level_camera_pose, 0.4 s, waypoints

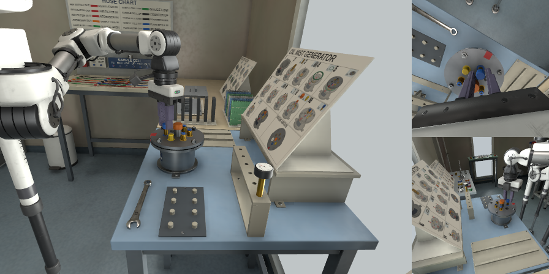R -108 247 654, -1 100 0, -69 -1 73, 24. Camera 1237, 2 40 92, 100 -5 0
R473562414499600500431499573024

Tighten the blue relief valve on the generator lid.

R473562414499600500430499571000
